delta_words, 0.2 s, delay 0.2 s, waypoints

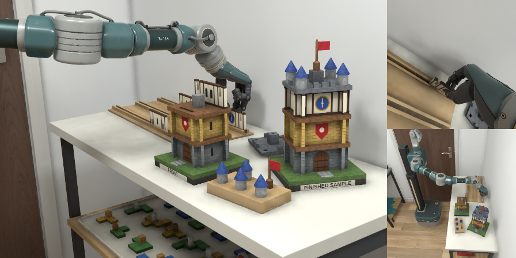R 83 381 1449, -1 100 0, 86 0 51, 8, tips 15 35 124, 24 58 125, 6 59 125, -10 40 66, -22 39 60. Base. Camera 438, -1 28 96, 100 4 0

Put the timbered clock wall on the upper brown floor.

R up 1 close 8t500505500i500495500m500496500r500500499l500500500 B500500500
